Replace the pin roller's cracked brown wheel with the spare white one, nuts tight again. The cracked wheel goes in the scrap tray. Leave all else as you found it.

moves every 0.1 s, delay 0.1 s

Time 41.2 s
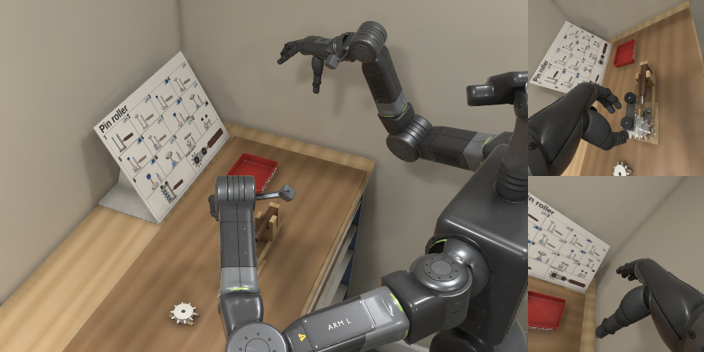C540 R523694582470592524427462557096t515488623i521606624m504606625r487607622l472604602e595726560 L488730480500600500514500401040t515481625i524426625m506426625r490460566l479461560e499700381

L501505500500512500500
L501502500500520500500
L501501500499531500500
L501499500500543500500
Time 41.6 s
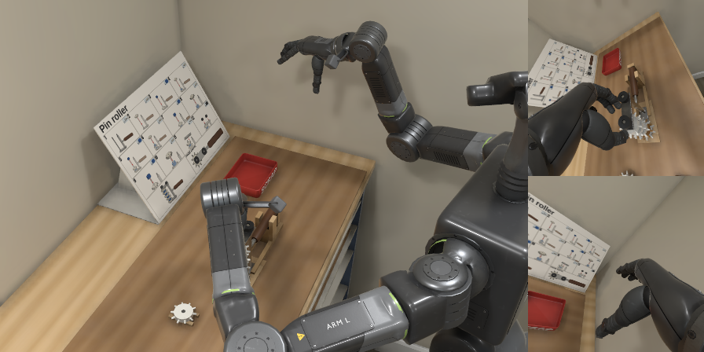C540 R523694582470592524427461557096t515488623i521606624m504606625r487607622l472604602e595726560 L487732480500600500489500401040t515481625i524426625m506426625r490460566l479461560e499701382

L501499501500552500500
L501499501500557500500e489503544
L502499501500557501500
L502498500500557501500
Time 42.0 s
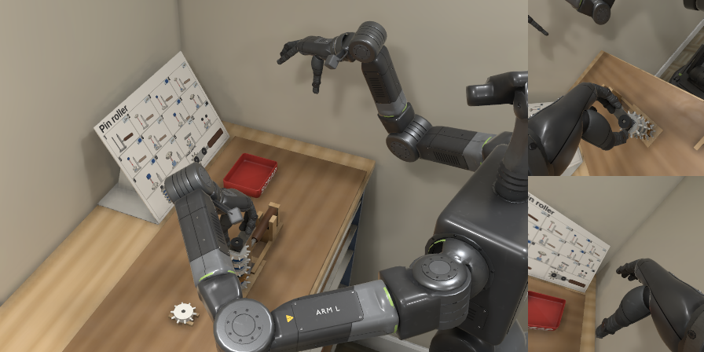C540 R523694582470592524427462557096t515488623i521606624m504606625r487607622l472604602e595726560 L487733480500600500426500433040t515481625i524426625m506426625r490460566l479461560e495703395

L502498500500556501500e496492550
L502498500499550500500e498481544
L501498500499540501500e500475532
L501498499499523501500
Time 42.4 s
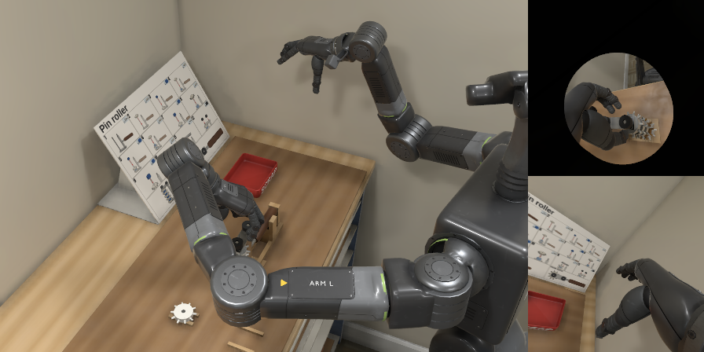C540 R523694582470592524427462557096t515488623i521606624m504606625r487607622l472604602e595726560 L487733480501600501400501500040t515481625i524426625m506426625r490460566l479461560e493700414

L501499499499509501500
hold
hold
hold
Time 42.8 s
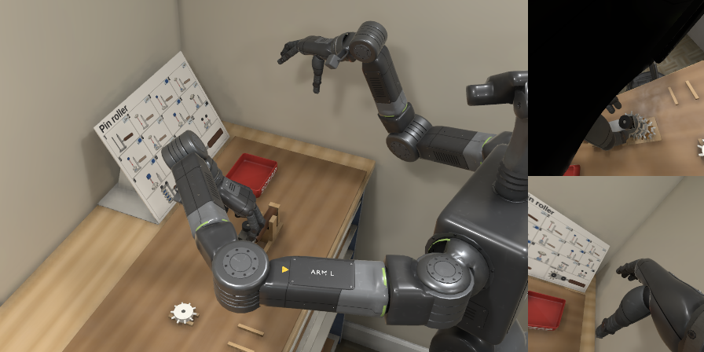C540 R523694582470592524427461557096t515488623i521606624m504606625r487607622l472604602e595726560 L487733480500600500401500514040t515481625i524426625m506426625r490460566l479461560e493696418

L501504500e500498500
L501509499e500498498
L501511499e500498498
L501510499e500499499
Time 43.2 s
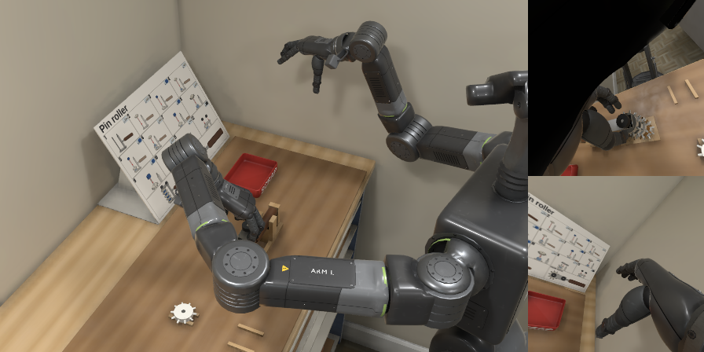C540 R523694582470592524427462557096t515488623i521606624m504606625r487607622l472604602e595726560 L487735480500600500401500514040t515481625i524426625m506426625r490460566l479461560e493695418

L501506500
hold
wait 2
L502499499t500493500i500505500m500505500
Lt500487500i500511500m500511500
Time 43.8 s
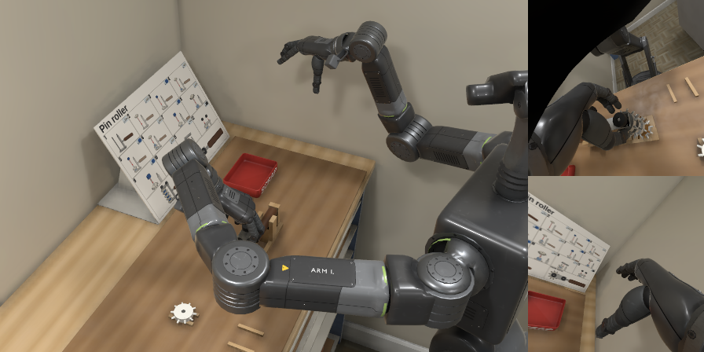C540 R523694582470592524427462557096t515488623i521606624m504606625r487607622l472604602e595726560 L487738480500600500401500514040t515481625i524426625m506426625r490460566l479461560e493695418

Lt500487500i500511500m500512500
Lt500488500i500512500m500512500
Lt501495499i499501500m500501499
Lt502483494i498504498m500505496r500500497l500500498
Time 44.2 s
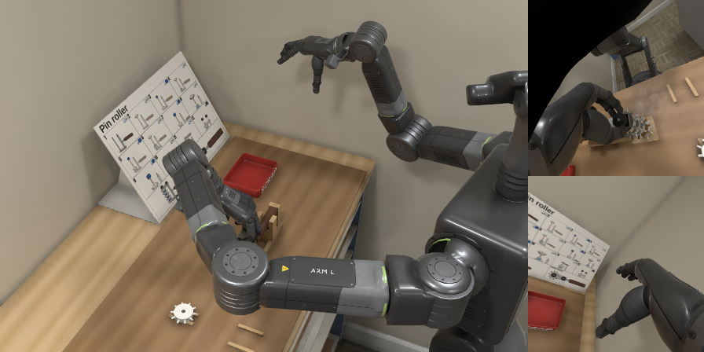C540 R523694582470592524427462557096t515488623i521606624m504606625r487607622l472604602e595726560 L487738480500600500401500514021t515472625i524437626m506436626r490460566l479461560e493695417

Lt503471488i498508496m500511494l501500497
Lt503470487i498512495m500514493r500500497
Lt502478492i499512496m500513495r500500497l501499497
R502499500 Lt501481493i498511497r500500497
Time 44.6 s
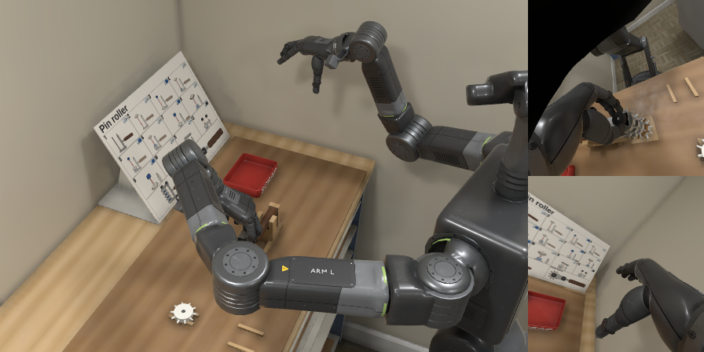C540 R523694582470592524427462557096t515488623i521606624m504606625r487607622l472604602e595726560 L487738480500600500401500514018t516468624i524435625m506434625r490460564l479461557e493695417

Lr500500497l500500498
Lt501480493i498510497r500500497l500500498
hold
L502499500501495500500t501478493m499511496r500499497l500499498
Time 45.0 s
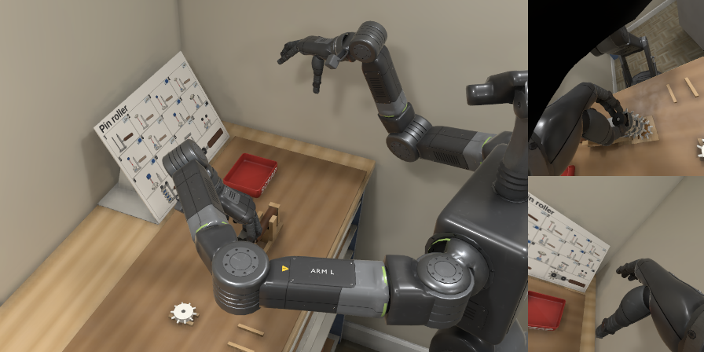C540 R523694582470592524427462557096t515488623i521606624m504606625r487607622l472604602e595726560 L487738480500600500401500514019t515470624i524437625m507435625r490460560l479460554e493695417

L502499500501487500500
L501499500500481500500l500499498
L501499500500479500500t503477492m500512495r499499498l500499498
L502498500500479500500t505474490i498510497m500514494
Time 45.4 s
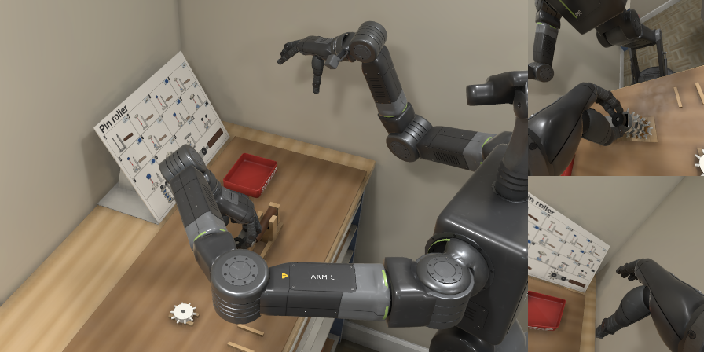C540 R523694582470592524427461557096t515488623i521606624m504606625r487607622l472604602e595726560 L487738479500600500400500495018t512470624i524437625m506435625r490459557l478459552e493696414

L502498501500479500500t508471488i498511496m500516493e501499481
L502498501500479500500t510470488i497512496r500498499
L502498501501478500500i497511496m499517493
L502498501501478500500t513470488
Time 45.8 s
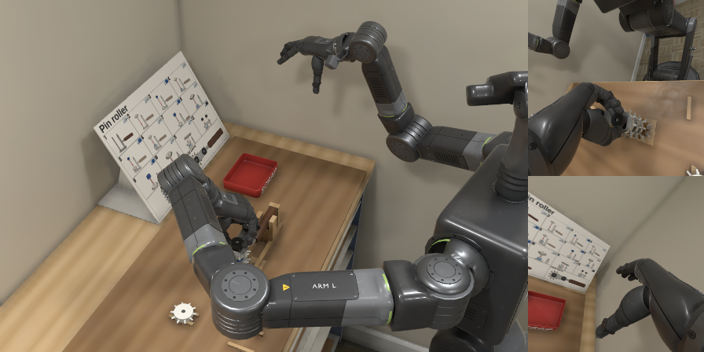C540 R523694582470592524427462557096t515488623i521606624m504606625r487607622l472604602e595726560 L487738479500600500406500466017t507469624i525439624m507435625r490457556l478458551e493696406

L501498502500478500500t516470488
L501498501500478500500
L501498500500478501500t518470487e504497479
L501498500501478501500
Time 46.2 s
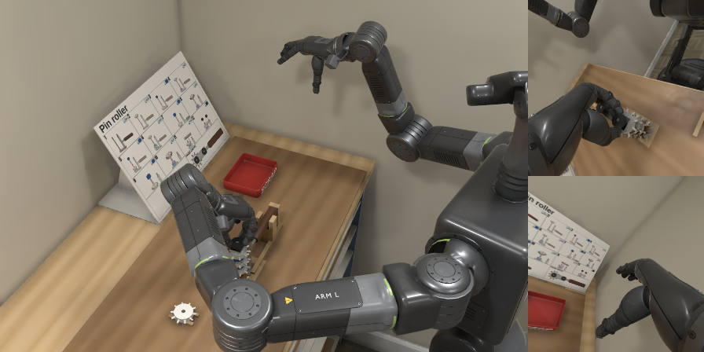C540 R523694582470592524427462557096t515488623i521606624m504606625r487607622l472604602e595726560 L488738479500600500420500440016t506468623i524439624m507436625r490457556l478458551e494697398

L501498500501478500500t520470487i497512496
L501498500500483500500
L502499500500491500500i497516495
Lt505474490m499511495
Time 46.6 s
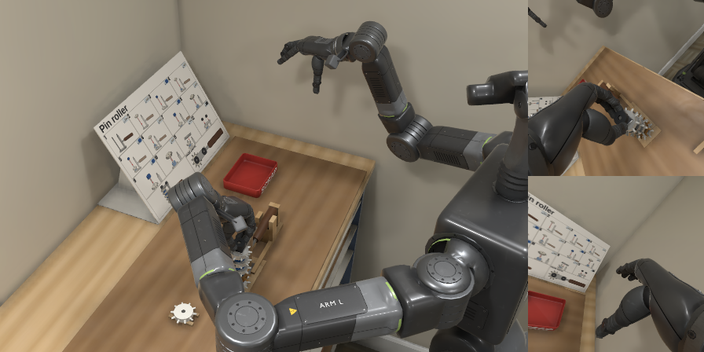C540 R523694582470592524427462557096t515488623i521606624m504606625r487607622l472604602e595726560 L487738480500600500438500421017t521468624i523433626m507439624r490457556l478458551e496696391

Lt501471488i498520493m499510495
Lt499471488
L502499499500498500500t499473490i498516495m499508496
L502499499500486500500t498477492i498515496m500506497
L502499499499472501500t498479493i498513496m500505497
